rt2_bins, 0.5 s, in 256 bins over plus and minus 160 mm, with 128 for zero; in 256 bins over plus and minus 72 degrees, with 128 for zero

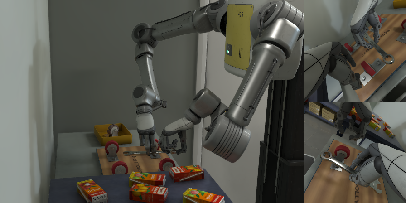R 401 -120 888, -9 5 -99, 20 98 4, 12, tips 16 37 134, 26 64 135, 6 65 135, -11 46 60. L 340 -11 917, 0 -1 -100, -98 22 0, 10, tips 17 -32 122, 18 -69 124, 7 -47 80, -11 -44 71. Base. Camera 688 1297 1445, -19 -95 -24, -98 19 2

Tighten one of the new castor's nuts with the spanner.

0 77 53 168 127 127 145 255 128 128 128 128 128 128 128 128 128 128 128 128 155 43 104 129 127 72 186 126 139 128 126 116 129 128 128 128 128 128 128 128 128 128
